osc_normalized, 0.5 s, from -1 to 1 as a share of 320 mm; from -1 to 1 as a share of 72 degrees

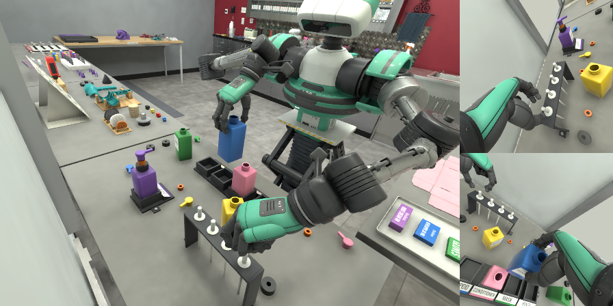R 476 -21 281, -1 0 -100, 100 -10 -1, 53, tips 15 12 124, 24 79 125, 7 80 125, -10 42 56, -22 42 51. L 672 240 194, 4 -7 -100, -63 78 -8, 30, tips 15 -24 124, 23 -69 125, 6 -69 125, -10 -40 66, -21 -39 60. Base. Camera 901 392 561, -61 -59 -53, -73 68 8

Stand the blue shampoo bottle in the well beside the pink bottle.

[-0.108, 0.341, -0.230, 0.004, -0.002, 0.057, 0.21, 0.000, 0.000, 0.000, 0.000, 0.000, 0.000, 0.000, 0.000, 0.000, 0.000, 0.000, 0.000, 0.000, 0.000, 0.000, 0.004, 0.006, -0.002, 0.001, -0.001, 0.005, 0.37, 0.000, 0.000, 0.000, 0.000, 0.000, 0.000, 0.000, 0.000, 0.000, 0.000, 0.000, 0.000, 0.000, 0.000, 0.000, 0.000, 0.000, 0.000]
